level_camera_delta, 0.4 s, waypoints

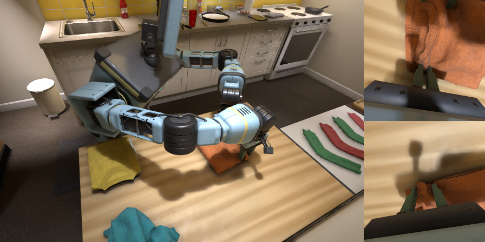R 294 616 466, -1 100 0, -88 0 -47, 38. L 223 622 586, 5 99 -9, -89 1 -46, 8. Base. Camera 648, 3 68 73, 100 -4 0

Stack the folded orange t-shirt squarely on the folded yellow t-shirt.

R520489511497500506531 L500500500500500500496 B500500500
